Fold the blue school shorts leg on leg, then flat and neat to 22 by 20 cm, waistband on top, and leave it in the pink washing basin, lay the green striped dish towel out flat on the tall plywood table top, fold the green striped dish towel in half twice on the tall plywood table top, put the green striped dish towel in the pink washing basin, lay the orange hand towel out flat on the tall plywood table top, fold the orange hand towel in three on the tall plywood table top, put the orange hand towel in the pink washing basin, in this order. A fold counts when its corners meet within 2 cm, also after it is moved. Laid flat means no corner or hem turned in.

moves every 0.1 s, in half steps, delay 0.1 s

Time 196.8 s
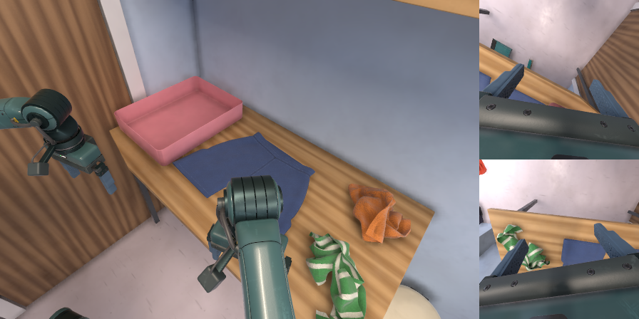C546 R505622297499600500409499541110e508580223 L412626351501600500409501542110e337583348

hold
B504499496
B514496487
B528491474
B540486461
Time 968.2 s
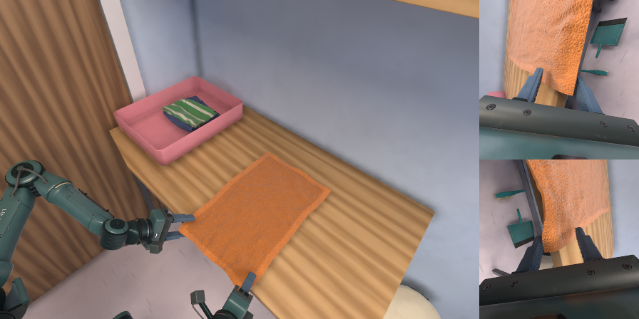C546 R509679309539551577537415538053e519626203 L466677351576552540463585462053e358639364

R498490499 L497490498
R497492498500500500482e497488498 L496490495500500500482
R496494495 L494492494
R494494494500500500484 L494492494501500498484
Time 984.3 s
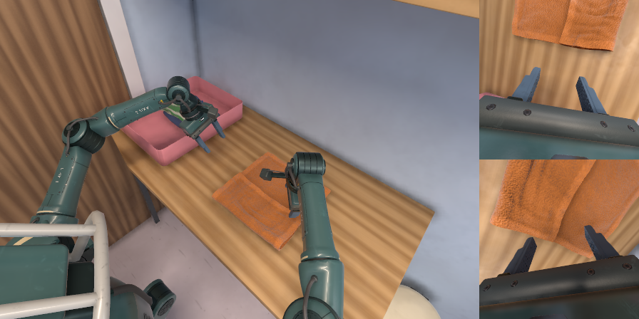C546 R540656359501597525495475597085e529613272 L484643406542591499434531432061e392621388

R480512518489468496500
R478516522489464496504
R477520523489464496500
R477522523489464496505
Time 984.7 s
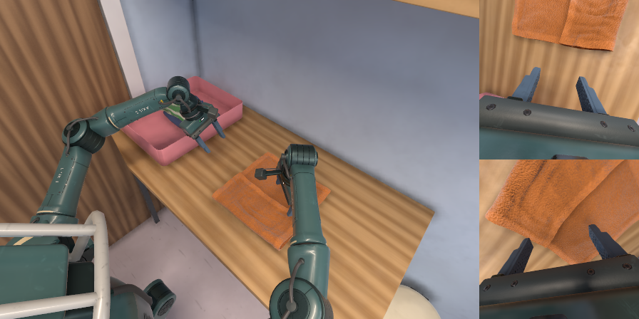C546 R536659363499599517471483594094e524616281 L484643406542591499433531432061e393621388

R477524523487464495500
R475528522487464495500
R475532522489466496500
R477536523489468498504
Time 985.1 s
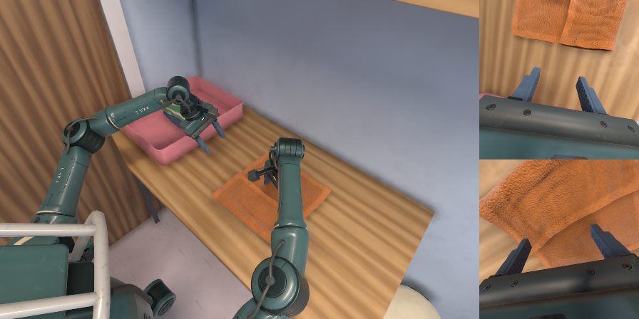C546 R531664368500600508447493585099e517621291 L484643406542591499433531432061e393621388

R478538522491472499500
R481538519492476498500
R486530515494482499500
R489522510496488500500
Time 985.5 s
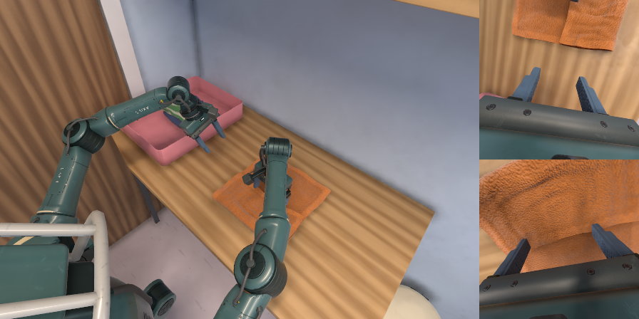C546 R527672372500600501431499573103e509627299 L484643406542591499433531432061e393621388

R494510506
R499504502
hold
hold
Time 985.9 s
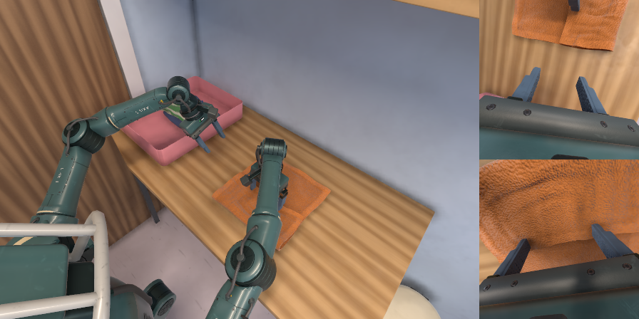C546 R525674373500600500429500570103e508629301 L484643406542591499433531432061e393621388

hold
R500504500
R502508501
R502512501
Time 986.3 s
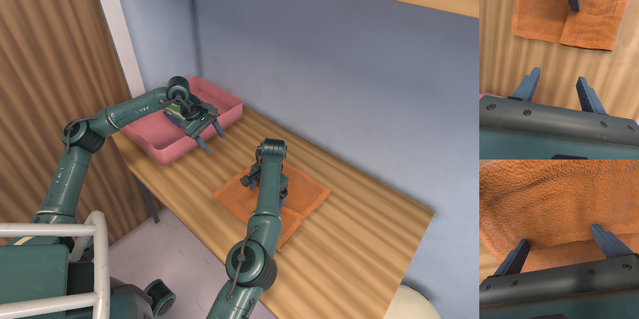C546 R526675373500600500429500570103e508629301 L484643406542591499433531432061e392621388

R502512501
R500512500
R500510500
R502510501501498498500
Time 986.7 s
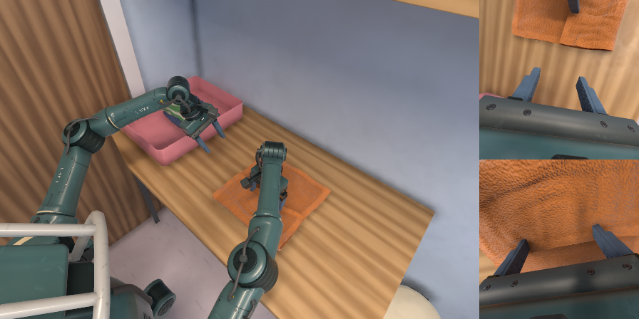C546 R526677373500600500429500570103e509630300 L484643406542591499433531432061e392621388

R502512501
R500498500500500500500
hold
hold
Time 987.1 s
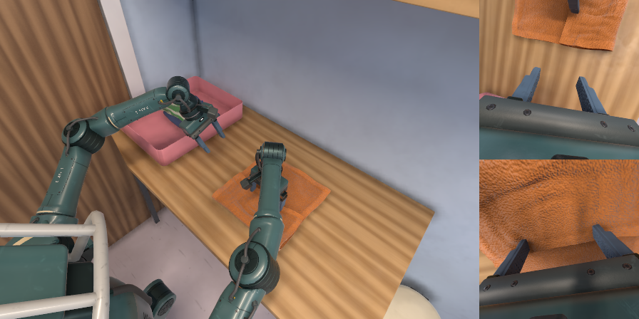C546 R526677373500600500429500570103e510629300 L484643406542591499434531432061e392621388

hold
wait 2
R501502498
R501504498
R501504498498500499500
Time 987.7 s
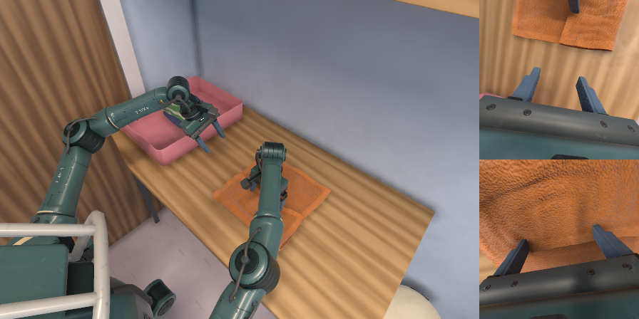C546 R526677373500600500429500570103e510629300 L484643406542591499434531432061e392621388

R500506500
hold
hold
R500506500499502502500
R500508500499504502500
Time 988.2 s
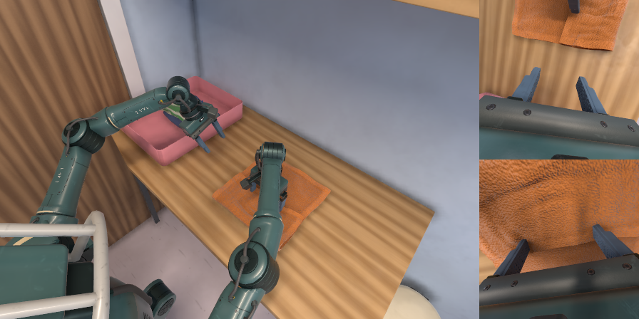C546 R526677373500600500429500570103e509630300 L484643406543591499433531432061e392621388

R500506500500508500500
R500506500500514500500
R500508500498520499500
R500508500498524499500
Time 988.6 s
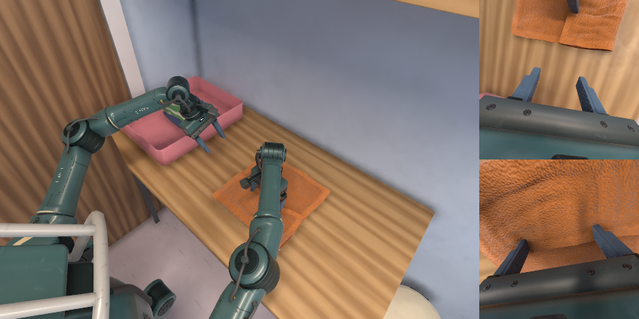C546 R526678373500600500434500575103e509630300 L484643406543591499433531432061e392621388

R500506500500526500500
R501506498500530500500
R500508500500534500500
R500508500500534500500
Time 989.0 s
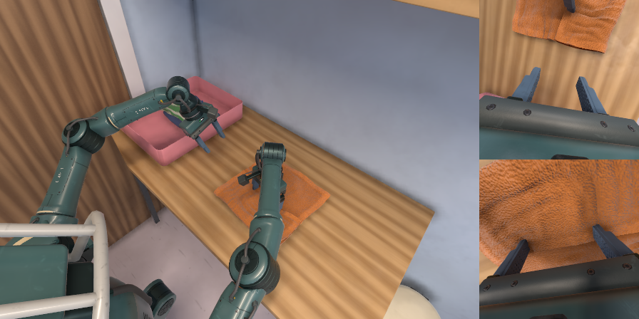C546 R526678373500600500449500586103e510629300 L484643406543591499434531432061e392621388

R502506501500534500500
R502506501498534499500
R500508500498534499500
R498508499500536500500
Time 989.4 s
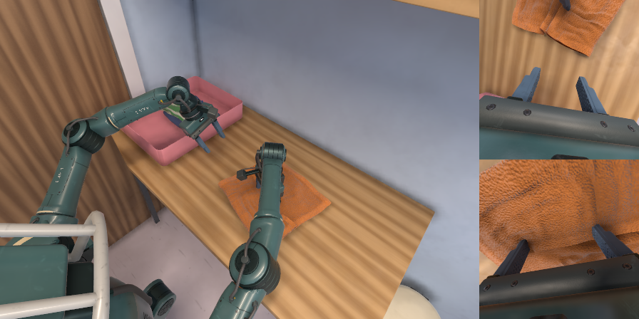C546 R526678373501600500471500596103e509629300 L484643406543591499434531432061e392621388

R500508500500536500500
R502506501499534502500
R500508500499534502500
R500508500500534500500
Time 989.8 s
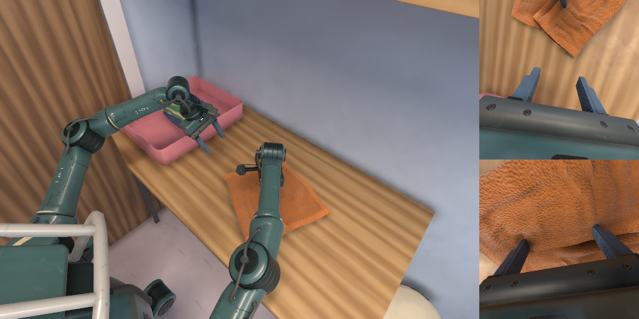C546 R526678373500600500495500600103e510629300 L484643406543591499434531432061e392621388

R500508500500534500500
R500508500500534500500
R500506500500534500500
R500508500498536499500
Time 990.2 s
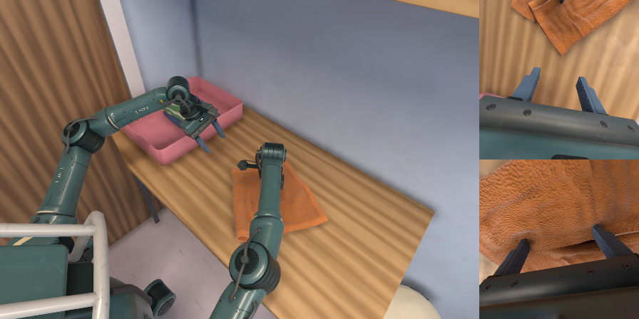C546 R526678373500600500518500598103e510629299 L484643406543591499434531432061e392621388

R500508500498536499500
R499506502499534502500
R500508500499534502500
R500508500500534500500
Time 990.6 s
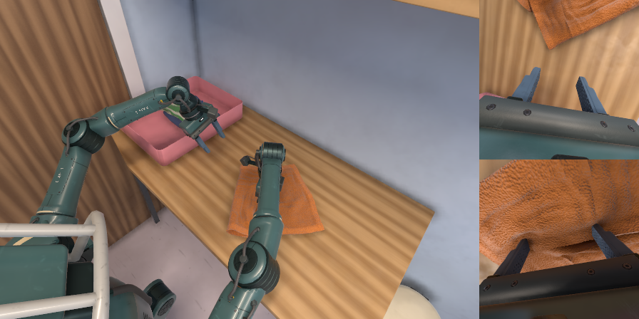C546 R526678373500600500541500591103e509629300 L484643406543591499434531432061e392621388

R500506500500532500500
R502508501500530500500
R500508500500526500500
R500508500500524500500
